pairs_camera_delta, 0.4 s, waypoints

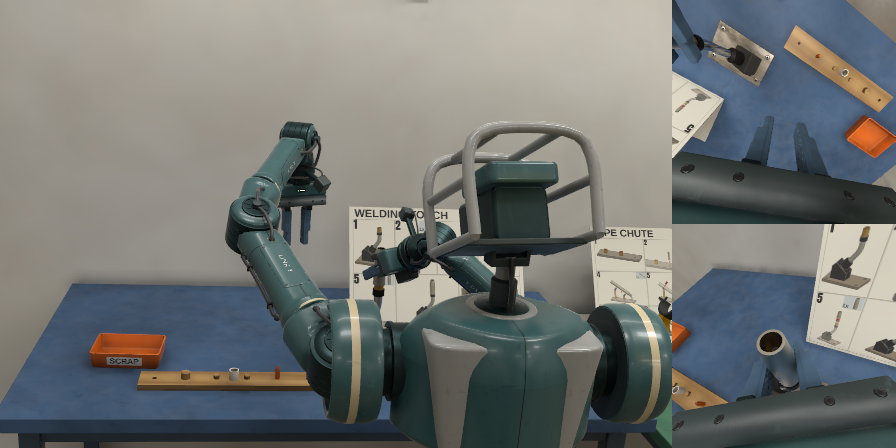R 81 102 1752, -53 32 78, 79 -13 59, 25. L -83 30 1710, -4 96 27, -91 7 -40, 26. Base. Camera 766, 5 -96 -27

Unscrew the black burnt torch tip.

R: position x=+4 y=-50 z=-14 rotation rx=+0.4 ry=-0.4 rz=+0.1 grip=-25 | L: position x=+0 y=+0 z=-1 rotation rx=-1.2 ry=+23.2 rz=+6.8 | base forward=+0 left=+0 turn_left=+0.0
